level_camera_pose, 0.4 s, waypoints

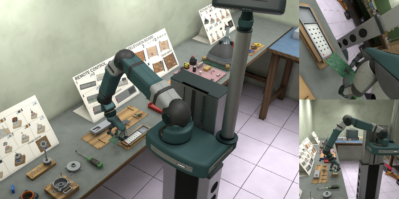R -174 1296 1492, -26 96 -14, 88 17 -45, 21, tips 17 22 106, 17 71 108, 6 45 65. Base. Camera 1369, 0 57 82, 100 -1 0
R457824623474596486588517455021t500500500i500500500m500500500 B500500500

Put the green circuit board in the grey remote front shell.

R458832621492599491578500437006t500502499i501496499
